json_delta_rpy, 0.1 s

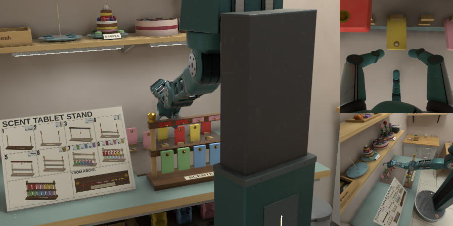R 767 -268 120, 77 -16 -61, 48 79 39, 63, tips 0 -40 152, 35 20 153, -34 20 152. Base. Camera -776 693 667, 80 -52 -28, -55 -83 -3

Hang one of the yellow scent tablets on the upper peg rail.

{"arm": {"position": {"x": -0.5, "y": 0.3, "z": -4.7}, "rotation": {"roll": -0.2, "pitch": -0.2, "yaw": 0.0}}}
